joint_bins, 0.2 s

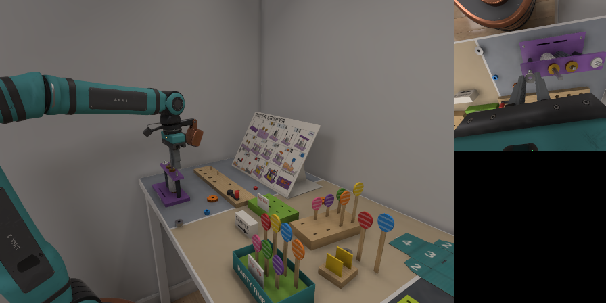R joints -3 -16 116 0 80 18, 491 20 950, 0 0 -100, 26 97 0, 20. Base. Camera -48 -721 1281, 71 63 -31, 66 -75 -4

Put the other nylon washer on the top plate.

128 128 131 128 125 128 32 128 128 128
